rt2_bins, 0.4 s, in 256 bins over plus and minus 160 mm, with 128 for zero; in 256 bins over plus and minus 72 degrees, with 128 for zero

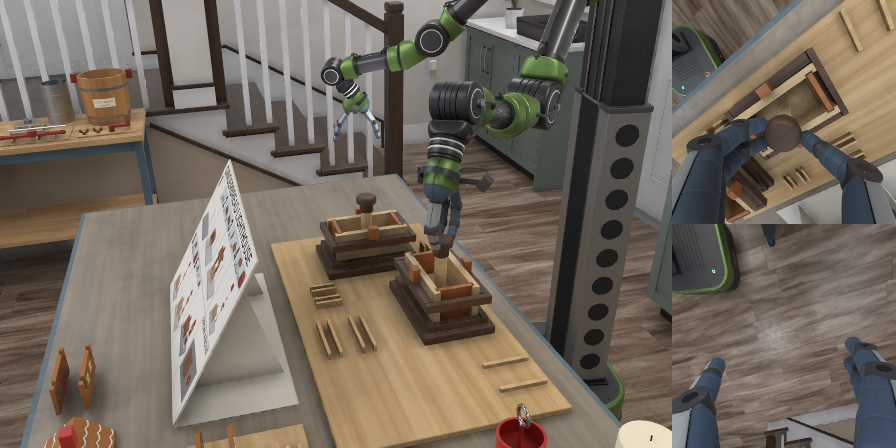R 569 -398 -15, 0 0 -100, 100 0 0, 126, tips 0 -75 146, 12 74 147, -12 74 147. L 483 723 165, -2 -3 -100, 48 88 -4, 33, tips 0 25 145, 12 -26 146, -12 -25 146. Base. Camera 680 1739 699, -1 -90 -44, -100 3 -4

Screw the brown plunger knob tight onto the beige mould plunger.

0 128 128 128 128 128 128 0 128 128 128 128 128 128 128 128 128 127 128 128 127 128 194 172 128 132 128 128 124 128 128 124 128 128 128 128
